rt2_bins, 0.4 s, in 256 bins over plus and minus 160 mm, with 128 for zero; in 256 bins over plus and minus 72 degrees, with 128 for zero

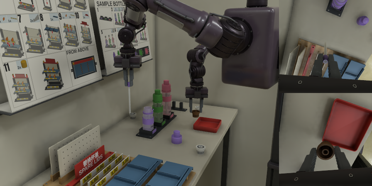R 385 -180 110, 0 0 -100, -82 -58 0, 40. L 519 187 315, 0 0 -100, -89 -45 0, 11. Base. Camera -309 1111 632, 61 -74 -28, -77 -63 -3

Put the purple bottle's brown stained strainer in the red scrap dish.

0 101 98 112 128 128 123 173 128 127 128 128 128 128 235 128 128 128
